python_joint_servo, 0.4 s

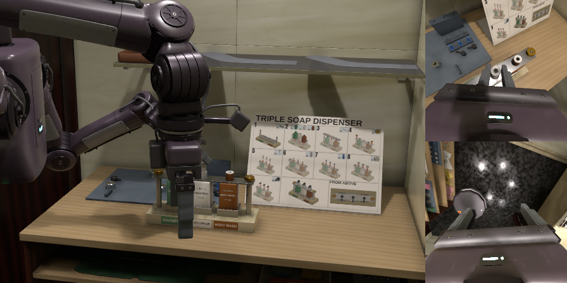R joints 0 135 -5 104 -71 42 109, 390 -470 367, 0 0 -100, 0 -100 0, 110. L joints 9 29 -2 117 -59 -88 -80, 537 324 196, 59 39 -71, 55 -83 0, 23. Torso joints 758. Base. Camera 304 -1304 721, 15 95 -28, 99 -16 1
right.servo_j([-0.002, 2.351, -0.093, 1.817, -1.247, 0.730, 1.903])
right.gripper.move(0.110)
left.servo_j([0.160, 0.512, -0.033, 2.039, -1.022, -1.531, -1.396])
left.gripper.move(0.023)
torso.move(0.758)
base.move(0.000, 0.000, 0.000)

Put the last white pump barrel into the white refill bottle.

right.servo_j([-0.003, 2.351, -0.092, 1.817, -1.246, 0.730, 1.903])
left.servo_j([0.162, 0.663, -0.165, 2.010, -0.950, -1.440, -1.285])
left.gripper.move(0.021)
